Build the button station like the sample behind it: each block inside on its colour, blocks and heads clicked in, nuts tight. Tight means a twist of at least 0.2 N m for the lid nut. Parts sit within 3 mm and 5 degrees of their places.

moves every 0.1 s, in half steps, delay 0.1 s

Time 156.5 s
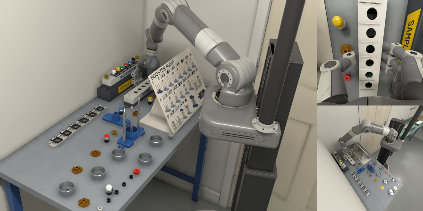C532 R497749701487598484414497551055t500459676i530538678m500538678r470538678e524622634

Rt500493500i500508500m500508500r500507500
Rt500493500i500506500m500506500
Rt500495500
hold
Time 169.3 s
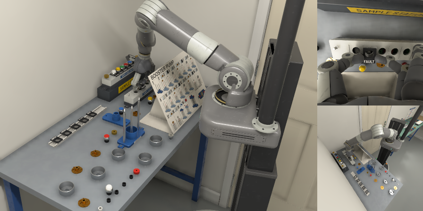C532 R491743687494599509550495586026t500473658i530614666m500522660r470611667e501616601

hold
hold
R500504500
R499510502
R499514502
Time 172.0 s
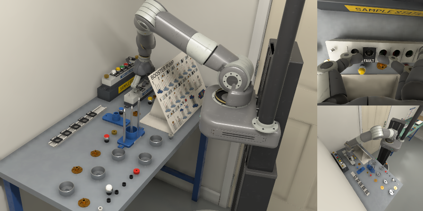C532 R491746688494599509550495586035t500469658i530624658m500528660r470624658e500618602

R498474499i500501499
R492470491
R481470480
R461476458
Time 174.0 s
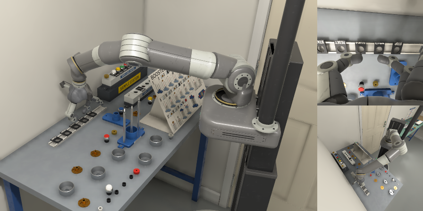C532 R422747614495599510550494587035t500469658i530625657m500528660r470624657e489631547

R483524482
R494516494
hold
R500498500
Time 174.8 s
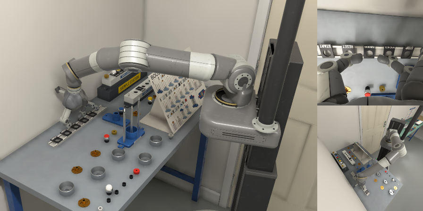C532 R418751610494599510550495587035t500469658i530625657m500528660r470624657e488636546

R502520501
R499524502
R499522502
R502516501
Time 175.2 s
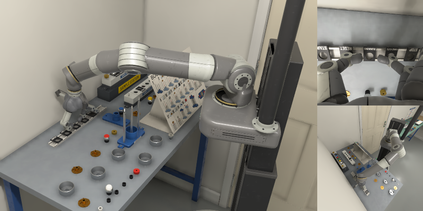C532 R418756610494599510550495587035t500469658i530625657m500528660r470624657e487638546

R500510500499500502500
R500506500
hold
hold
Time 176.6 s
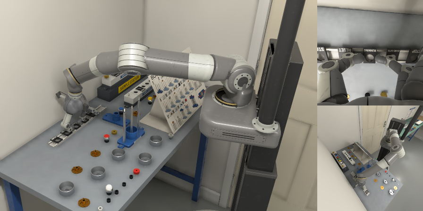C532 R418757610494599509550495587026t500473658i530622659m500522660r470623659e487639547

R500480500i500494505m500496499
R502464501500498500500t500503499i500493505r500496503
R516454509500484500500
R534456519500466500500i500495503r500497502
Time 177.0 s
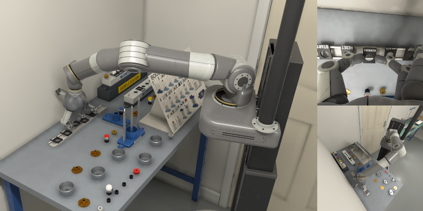C532 R419752610493599509548495588026t500473658i530614665m500522661r470616664e487636546

R553468531501448498500
R568482538501434498500r500497502
R574488540500428500500e521428559
R573486542500426500500r500497502
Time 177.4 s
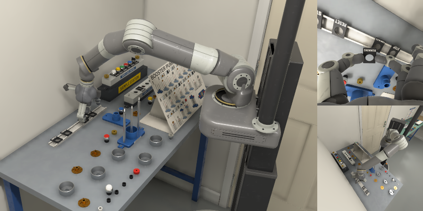C532 R431746617490599506507495600026t500473658i530610667m500522661r470613666e491621553

R570486543501424498500
R567488546499424497500
R566488550499426497500
R564488551501426498500
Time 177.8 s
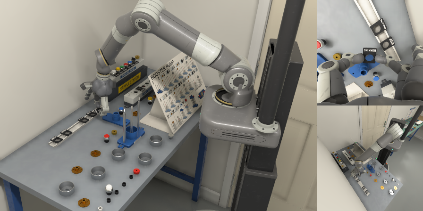C532 R446743627489599500452495587026t500473658i530610667m500522661r470611668e497607569

R561490553500426500500
R559492554498426499500e531482575
R555492559499426497500e531490570
R552494560501426498500e531494568
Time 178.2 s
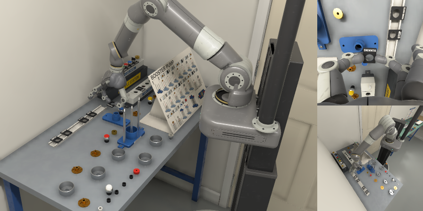C532 R460741638491599494412495547026t500473658i530610667m500522661r470611668e505600587

R550494562500426500500e532498566
R549494563500426500500
R546492567500426500500
R542492567501426498500
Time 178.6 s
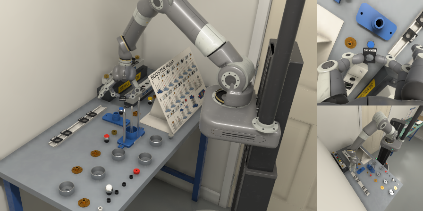C532 R471740652495599490400495492026t500473658i530610667m500522661r470611668e512599602

R541496571501426498500
R539500571500428500500
R536500568500434500500
R532500560501438498500
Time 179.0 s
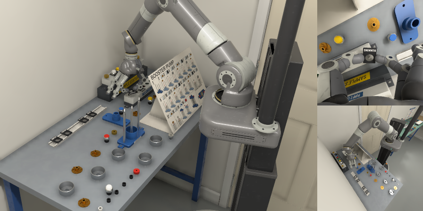C532 R480739668502599489420495441026t500473658i530610667m500522661r470611668e519602615

R526502552501448498500
R519506541500460500500e508516521
R513514525502474501500
R507518511502488501500
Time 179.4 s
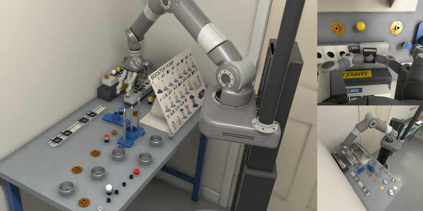C532 R485740678506599490446495416026t500473658i530610667m500522661r470611668e523606622

R503516503500496500500
R499508502
hold
R498500499
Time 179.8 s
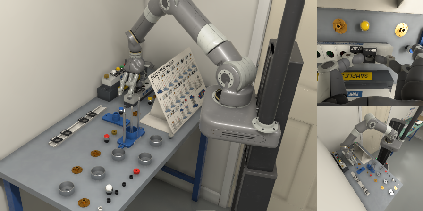C532 R486743679506599490449495414026t500473658i530610667m500522661r470611668e522608624

hold
R500500500500498500500
hold
hold
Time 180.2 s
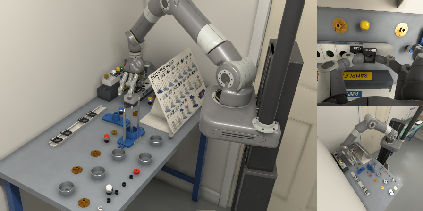C532 R486743679506599491450495414026t500473658i530610667m500522661r470611668e522608624

R501504498
R501510498
R500512500
R500512500
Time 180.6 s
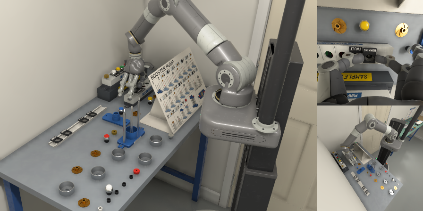C532 R486744679506599491450495414026t500473658i530610667m500522661r470611668e522609624

R500510500
hold
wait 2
R500500500t500501499m500498499
Rt500499500m500499500
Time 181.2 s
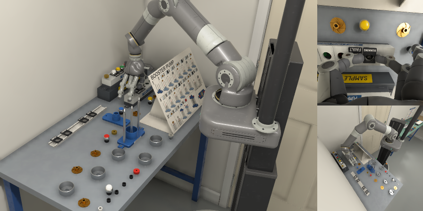C532 R486746679506599491450495414026t500473658i530610667m500522661r470611668e522610625

Rt500498500m500502500
Rt500497500m500503500
Rt500496500i500504497m500507500r500504497
Rt500498500i500509494r500509494
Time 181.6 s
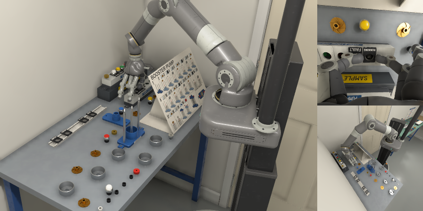C532 R486746679506599491450495414030t500471658i530610667m500524661r470611668e522610625

Ri500510493r500511492
Ri500509494m500501500r500509493
Ri500506495m500500499r500505495
hold
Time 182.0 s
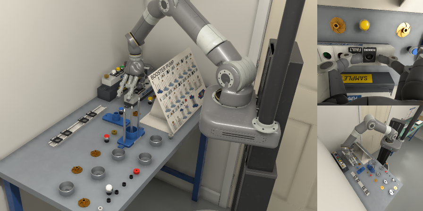C532 R486746679506599491450495414036t500469658i530622660m500529661r470622659e522610625

R500498500r500503498
R500496500i500501499r500503497
R500488500r500504496
R501478498
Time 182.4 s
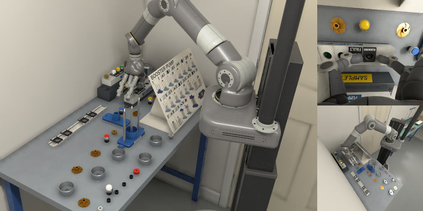C532 R486745679506599491450495414035t500469658i530624657m500528660r470623658e522610625

R495472494
R486474485
R472480470
R457488451501500503500
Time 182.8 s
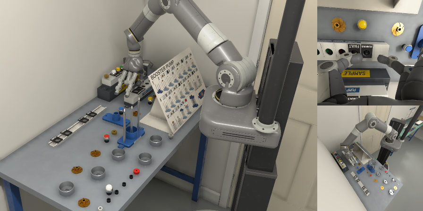C532 R483740677506599491450495414035t500469658i530624657m500528660r470624657e522606623

R443494434
R430498422501500503500
R422504415
R418510412501500503500
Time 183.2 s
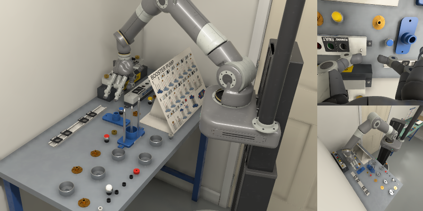C532 R470739662504600492450495413035t500469658i530624657m500528660r470624657e518604615

R418512412e459508450
R421512411501500503500e460510448
R419512410501500504500e464512449
R418512412
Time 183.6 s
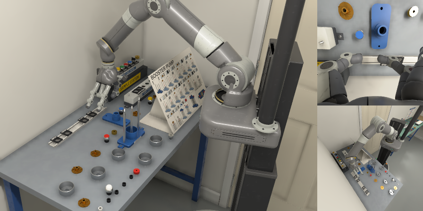C532 R452741642503600493450495414035t500469658i530624657m500528660r470624657e509605604

R418512412501500503500
R420514412503500503500
R421512411503498505500
R421512411
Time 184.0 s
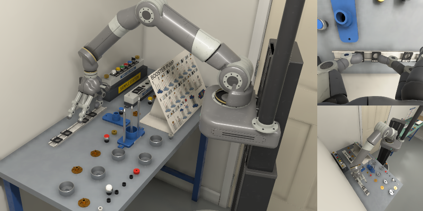C532 R434744623501600495450496413035t500469658i530624657m500528660r470624657e501610593

R424512416501500504500
R429512424
R439510433501500504500
R450512445
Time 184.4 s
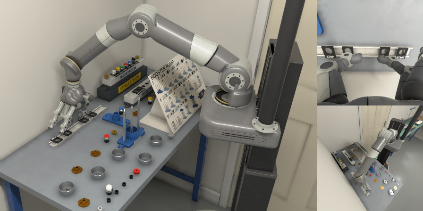C532 R418747605499600495450495413035t500469658i530624657m500528660r470625657e494618583

R462516461
R476518476
R486512485
R495504494
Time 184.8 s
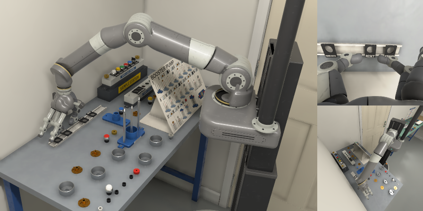C532 R411751597498600496450495413035t500469658i530624657m500528660r470625657e490625578

hold
hold
R500500500
R500504500
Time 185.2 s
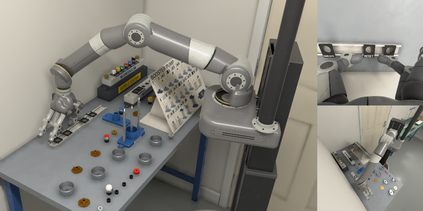C532 R410751597498600495450495413035t500469658i530624657m500528660r470625657e490625578

R502512501
R501518503
R501522503
R500522500
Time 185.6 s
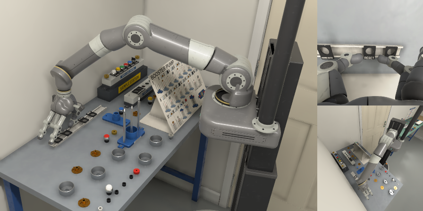C532 R410754597498600495450495413035t500469658i530624657m500528660r470625657e490627578

R500520500
R500514500
R502508501
R500502500
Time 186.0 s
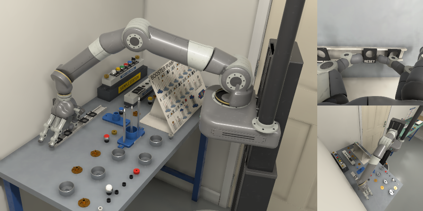C532 R411757597498600495450495413035t500469658i530624657m500528660r470625657e489630579

R500500500
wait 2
Rt500505500m500495500
R500500500
Rt500505500m500495500
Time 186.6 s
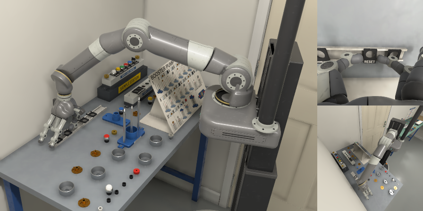C532 R411758597498600495450495413031t500471658i530624657m500526660r470625657e489630579

Rt500503500m500495500
Rt500503500m500495500
Rt500499499i500499501m500498499r500499501
Ri500494505m500497498r500495505
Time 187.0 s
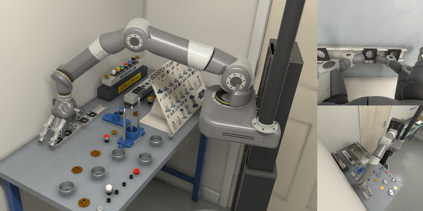C532 R410758597498600495450495413026t500474659i530624657m500523661r470625657e489630579

Rt500502499i500493506m500495498r500493506
Ri500492506m500496499r500493506
R500496500t500503499i500493506
R500486500t500502499i500494504r500495503
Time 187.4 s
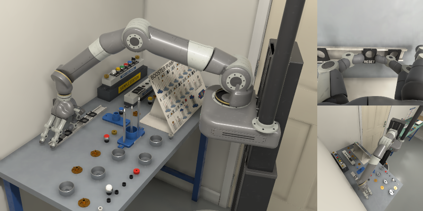C532 R411758597498600495450495413026t500473658i530617663m500523661r470618663e489630579

R502470501
R515458511500510500500i500499500m500496498r500496503e513458492
R539454531500528500500i500499501r500497502
R562456551500546500500
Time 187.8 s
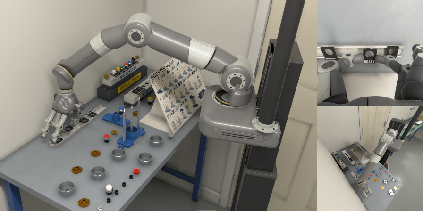C532 R413751599497600496445495416026t500473658i530612667m500522661r470613666e490625578

R584462568500562500500
R593466579500572500500
R595466580500574500500
R595466580499574497500
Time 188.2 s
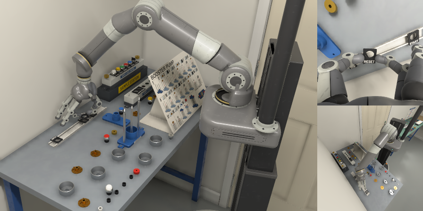C532 R431742614495600498413494452026t500473658i530611668m500522660r470611667e498609580

R593468583499574497500e532458506
R590468587501574498500e528466504
R587466586501574498500e525472508
R585466589499574497500e521478513
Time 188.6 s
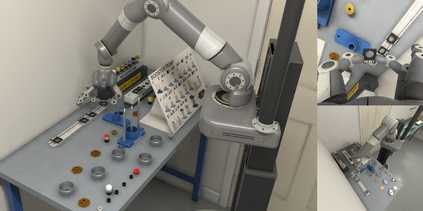C532 R451735632494600501400494507026t500473658i530611668m500522660r470611667e506598582

R582466593498574499500e516484515
R579468596500574500500
R577468597501574498500
R576472599501574498500
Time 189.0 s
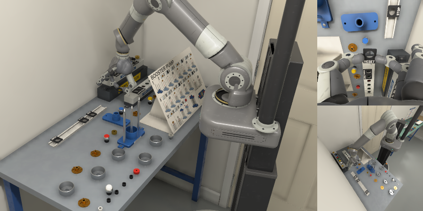C532 R469728653495600503420494560026t500473658i530611668m500522660r470611667e510594586

R573482602501574498500
R568500605500574500500
R565518606500574500500
R563532607501574498500
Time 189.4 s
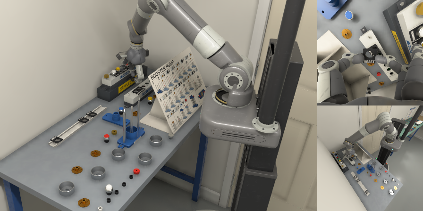C532 R485725676498600504466495594026t500473658i530611668m500522660r470611667e510598593

R559540606502572501500e480576563
R557540601502568501500
R552538596502564501500
R545536585502556501500
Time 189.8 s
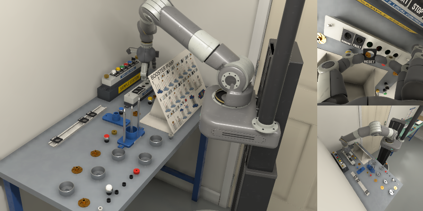C532 R498734698501600504520496598026t500473658i530611668m500522660r470611667e506614608

R536532568502546501500
R523528547502530501500
R512526523502514501500
R504520508502506501500
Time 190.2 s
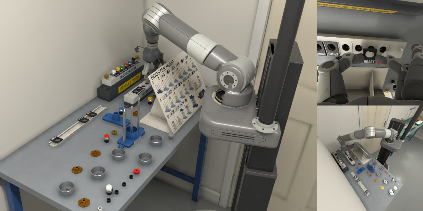C532 R505741712503600504548496587026t500473658i530611668m500522660r470611667e508627620

R501512503
R500506500
R500502500
hold
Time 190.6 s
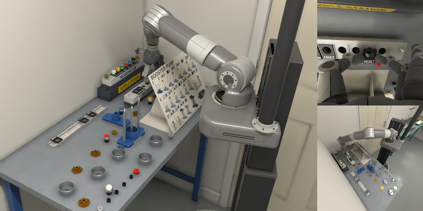C532 R505743712503600504550495587026t500473658i530611668m500522660r470611667e508629621

hold
R500506500
R498512499
R498514499
R500510500
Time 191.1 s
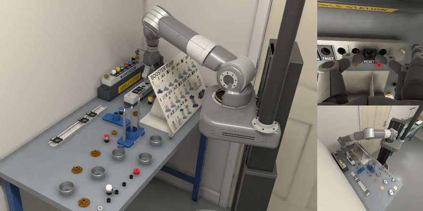C532 R505745712503600504550495587026t500473658i530611668m500522660r470611667e507630621

R502506501
R500504500
hold
hold
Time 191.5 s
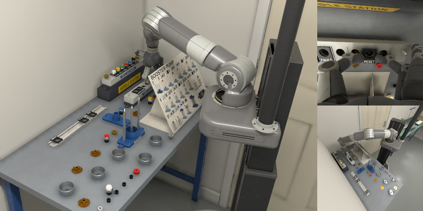C532 R505746712502600504550495587026t500473658i530611668m500522660r470611667e507631622

hold
Rm500497498
Rt500501500m500499500
Rt500499500m500501500
Rt500497500m500502500
Rt500496500m500504500
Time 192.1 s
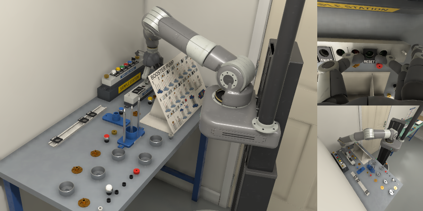C532 R505746712502600504550495587026t500473658i530611668m500523660r470611667e507631622

Ri500506496m500505500r500506496
Ri500510493r500510493
Ri500510492r500511492
Rr500508494
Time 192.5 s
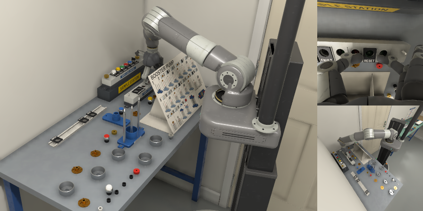C532 R505746712502600504550495587034t500470658i530618663m500527660r470618663e507631622

Ri500505496
Ri500505496r500502498
R500498500i500505496
R500492500t500501500r500502498
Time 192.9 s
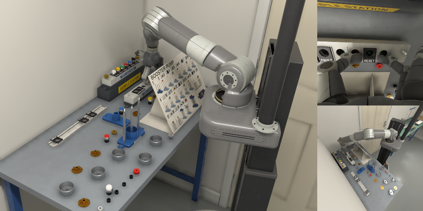C532 R505746712502600504550495587035t500469658i530623659m500528660r470623659e507631622

R500482500
R501474498r500504496
R496468492500496500500
R491464482500490500500
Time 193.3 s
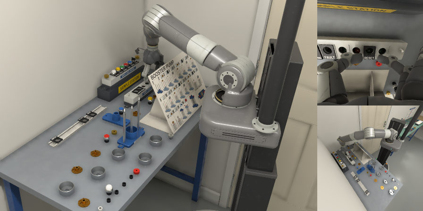C532 R505742712502600505549495587035t500470658i530625657m500528660r470622659e508629621

R479466460500476500500
R466468435500460500500e485450447
R454468412500448500500e485438433
R447464400501440498500
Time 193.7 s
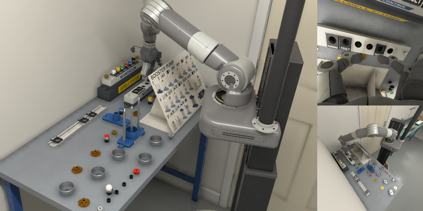C532 R499735702501600505528495596035t500470658i530625657m500528660r470622659e506620613

R445462395499436497500
R443464394499436497500
R440466398498436499500
R438472397498434499500
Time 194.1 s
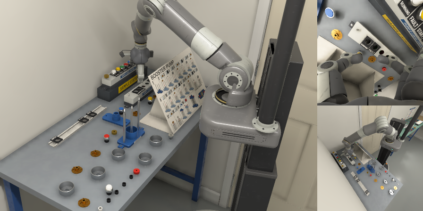C532 R487727678499600506480494598035t500470658i530625657m500528660r470622659e507603597

R436492396498434499500
R433512398499434497500
R431524399499434497500e495494463
R428528400498434499500e491500468
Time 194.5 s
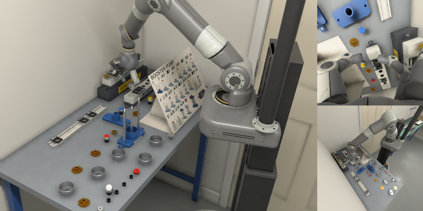C532 R472726656497600505434495575035t500470658i530625657m500528660r470622659e510594586

R428530402500434500500e489504474
R425530405500434500500r500504496e488510477
R422530407500434500500e483516480
R419528410497434501500e480520483
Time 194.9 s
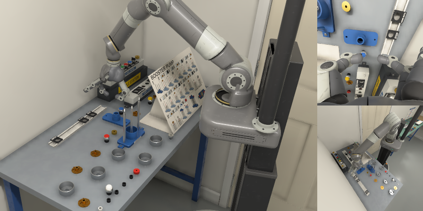C532 R456733634496600502406495533035t500470658i530625657m500528660r470622659e507595579

R418528412497434501500
R416530413500434500500
R413530414500434500500
R413530414499434502500
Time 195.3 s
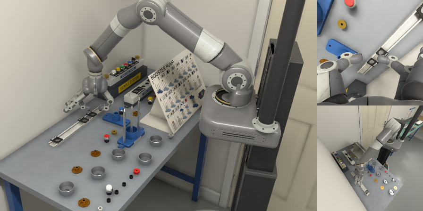C532 R438739615496600500402496482035t500470658i530625657m500528660r470622659e502602575

R413528416499436502500
R412528418499436502500
R415528423499440502500
R424524435499446502500
